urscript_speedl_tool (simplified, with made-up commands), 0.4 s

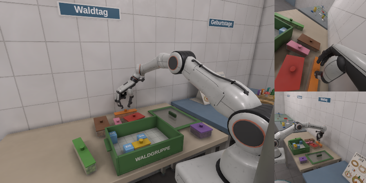R -102 364 920, 0 100 -2, -98 0 -21, 32, tips 21 40 177, 34 93 178, 9 93 178, -14 57 94, -30 55 85. Base. Camera 1329, -1 27 96, 100 3 0

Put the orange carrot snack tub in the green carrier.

speedl(in_tool([-0.024, 0.003, 0.020, 0.00, 0.00, 0.00]), a=5)
rq_move(195)
set_thumb([0.000, 0.000, 0.000])
set_index([0.000, 0.000, 0.000])
set_middle([0.000, 0.000, 0.000])
set_ring([0.000, 0.000, 0.000])
set_little([0.000, 0.000, 0.000])
set_base([0.000, 0.000, 0.000])
